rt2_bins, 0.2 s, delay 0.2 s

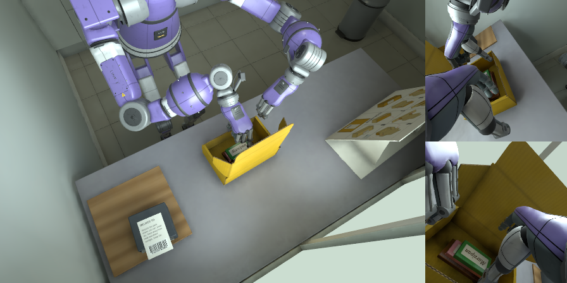R 519 64 126, 16 -9 -98, 98 9 15, 69, tips 15 -11 123, 15 104 124, 7 44 74, -10 41 66. L 463 220 129, -1 7 -100, -16 99 7, 62, tips 15 -8 124, 21 -85 125, 4 -86 125, -13 -86 122. Base. Camera 806 -221 935, -35 22 -91, 48 88 3

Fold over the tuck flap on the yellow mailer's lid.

0 125 127 140 136 106 137 65 128 128 128 128 128 128 128 128 128 128 128 128 128 128 123 128 128 128 89 128 128 128 128 128 128 128 128 128 128 128 128 128 128 128
